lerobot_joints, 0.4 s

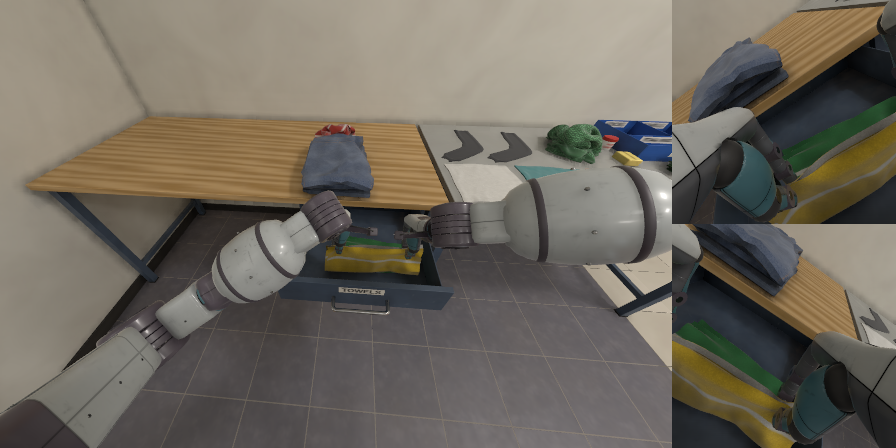R joints -47 130 54 123 38 -58 94, 676 -172 794, 0 0 -100, 100 0 0, 1, tips 21 43 153, 28 63 155, 6 65 155. L joints 67 27 -48 118 17 -97 54, 684 35 791, 0 0 -100, -100 0 0, 2, tips 21 -39 154, 31 -61 154, 5 -62 155. Torso joints 375. Base. Head 5 45. Camera 235 7 1328, 70 6 -71, 9 -100 0
{"right_j1.pos": -47.2, "right_j2.pos": 130.3, "right_j3.pos": 53.7, "right_j4.pos": 122.9, "right_j5.pos": 38.5, "right_j6.pos": -58.4, "right_j7.pos": 94.4, "right_grip.pos": 0, "right_thumb_x.pos": 20.5, "right_thumb_y.pos": 43.1, "right_thumb_z.pos": 153.4, "right_index_x.pos": 27.9, "right_index_y.pos": 63.3, "right_index_z.pos": 154.9, "right_middle_x.pos": 6.2, "right_middle_y.pos": 64.8, "right_middle_z.pos": 154.8, "left_j1.pos": 67.4, "left_j2.pos": 27.0, "left_j3.pos": -48.0, "left_j4.pos": 118.1, "left_j5.pos": 16.9, "left_j6.pos": -96.5, "left_j7.pos": 53.6, "left_grip.pos": 1, "left_thumb_x.pos": 21.4, "left_thumb_y.pos": -39.4, "left_thumb_z.pos": 154.0, "left_index_x.pos": 31.3, "left_index_y.pos": -60.6, "left_index_z.pos": 154.3, "left_middle_x.pos": 5.3, "left_middle_y.pos": -62.2, "left_middle_z.pos": 154.7, "t1.pos": 375.4, "forward.pos": 0.0, "left.pos": 0.0, "turn_left.pos": 0.0, "pan.pos": 5.0, "tilt.pos": 45.0}

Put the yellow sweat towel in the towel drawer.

{"right_j1.pos": -49.8, "right_j2.pos": 132.8, "right_j3.pos": 53.5, "right_j4.pos": 117.6, "right_j5.pos": 40.5, "right_j6.pos": -55.6, "right_j7.pos": 92.6, "right_grip.pos": 0, "right_thumb_x.pos": 25.2, "right_thumb_y.pos": 74.7, "right_thumb_z.pos": 141.0, "right_index_x.pos": 28.8, "right_index_y.pos": 42.0, "right_index_z.pos": 145.3, "right_middle_x.pos": 6.8, "right_middle_y.pos": 54.5, "right_middle_z.pos": 149.6, "left_j1.pos": 67.1, "left_j2.pos": 25.9, "left_j3.pos": -48.0, "left_j4.pos": 112.7, "left_j5.pos": 18.0, "left_j6.pos": -93.9, "left_j7.pos": 52.0, "left_grip.pos": 0, "left_thumb_x.pos": 24.5, "left_thumb_y.pos": -74.2, "left_thumb_z.pos": 140.9, "left_index_x.pos": 28.1, "left_index_y.pos": -41.3, "left_index_z.pos": 145.1, "left_middle_x.pos": 6.6, "left_middle_y.pos": -51.8, "left_middle_z.pos": 149.3, "t1.pos": 373.3, "forward.pos": 0.0, "left.pos": 0.2, "turn_left.pos": 0.0, "pan.pos": 5.0, "tilt.pos": 45.0}
